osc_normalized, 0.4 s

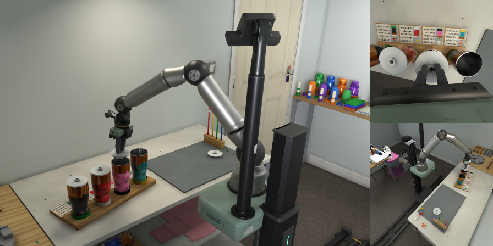R 540 304 245, 13 5 -99, 34 -94 0, 21. Base. Camera -766 1060 986, 70 -61 -38, -65 -76 2

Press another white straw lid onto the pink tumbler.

[0.001, 0.002, -0.040, 0.000, 0.000, 0.000, 1.00, 0.000, 0.000, 0.000]
